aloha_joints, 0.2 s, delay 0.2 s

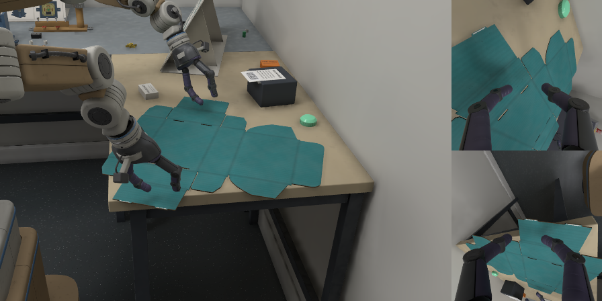R joints 122 31 -124 106 -48 -1 9, 502 -198 50, 39 19 -90, -84 46 -27, 50, tips 0 -34 146, 0 33 147. L joints 104 22 -117 52 -35 29 -95, 652 187 64, 41 -48 -77, 44 -64 63, 50, tips 0 34 146, 0 -33 146. Torso joints 374. Base. Camera 459 -1022 636, 18 84 -52, 98 -18 5
[1.819, 0.384, -2.039, 0.901, -0.607, 0.500, -1.659, 0.40, 0.000, 0.034, 0.146, 0.000, -0.033, 0.146, 2.127, 0.543, -2.166, 1.844, -0.834, -0.022, 0.165, 0.40, 0.000, -0.034, 0.146, 0.000, 0.033, 0.147, 0.374, 0.000, 0.000, 0.000]

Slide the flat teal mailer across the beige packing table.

[1.825, 0.393, -2.035, 0.922, -0.610, 0.490, -1.657, 0.40, 0.000, 0.034, 0.146, 0.000, -0.033, 0.147, 2.130, 0.547, -2.166, 1.852, -0.836, -0.026, 0.169, 0.40, 0.000, -0.034, 0.145, 0.000, 0.034, 0.146, 0.374, 0.060, 0.001, 0.000]
